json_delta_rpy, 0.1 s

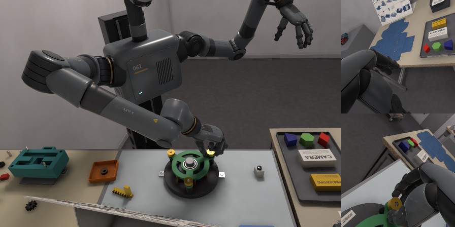R 489 -9 77, 2 1 -100, 40 92 1, 21, tips 17 27 124, 25 65 124, 6 63 124, -14 43 56. L 370 504 281, 0 0 -100, -100 0 0, 96, tips 17 13 122, 29 -106 123, 6 -107 125, -18 -107 121. Base. Camera 935 -371 663, -72 37 -58, 53 84 -12

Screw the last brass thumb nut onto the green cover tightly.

{"right": {"rotation": {"roll": -0.2, "pitch": -0.1, "yaw": 4.4}, "grip": 0.24, "thumb": {"thumb_x": 0.3, "thumb_y": -1.8, "thumb_z": -0.1}, "index": {"index_x": 0.0, "index_y": 1.0, "index_z": -0.2}, "middle": {"middle_x": 0.0, "middle_y": 1.3, "middle_z": -0.2}}}
